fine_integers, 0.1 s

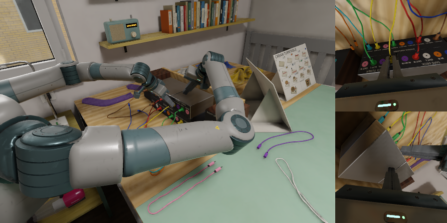R 759 -279 178, 35 57 -75, -29 82 49, 0. L 697 -217 128, 50 -29 -81, 51 86 0, 10. Base. Camera -64 -543 595, 77 35 -53, 38 -92 -7
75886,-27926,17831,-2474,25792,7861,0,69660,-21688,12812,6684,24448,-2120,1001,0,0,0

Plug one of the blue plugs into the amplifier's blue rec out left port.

75879,-27708,15636,-2473,26121,7735,658,69781,-21689,12694,6680,24481,-2099,0,21,-13,-6
